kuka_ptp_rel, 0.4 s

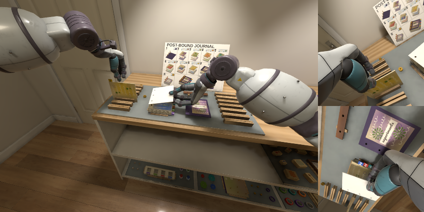R joints 104 38 -59 105 -93 74 -20, 772 38 98, 18 95 -27, 0 -28 -96, 0, tips 22 48 153, 30 65 154, 6 67 154. L joints 145 65 -98 111 68 -66 51, 795 317 164, 10 -1 -99, -99 0 -10, 13, tips 21 -42 153, 30 -74 155, 6 -75 154. Torso joints 271. Base. Camera 265 16 413, 78 15 -61, 18 -98 0

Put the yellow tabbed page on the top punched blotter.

R: PTP_REL {A1 0.83, A2 -0.59, A3 -1.07, A4 0.77, A5 -2.00, A6 1.47, A7 5.86}
L: PTP_REL {A1 -1.46, A2 0.19, A3 -0.16, A4 0.32, A5 -1.42, A6 0.97, A7 0.69}
L: GRIP(12.1)
